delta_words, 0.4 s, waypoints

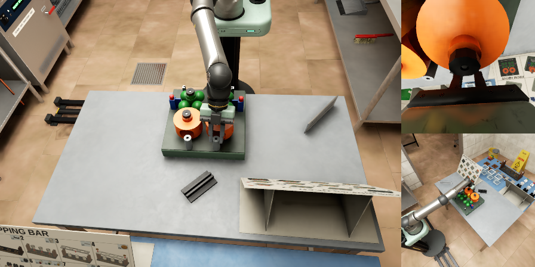R -3 794 528, -8 90 -44, 98 0 -18, 25. Base. Camera 912, -6 82 57, 100 7 0

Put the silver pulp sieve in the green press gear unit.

R right 0 open 17 B500500500
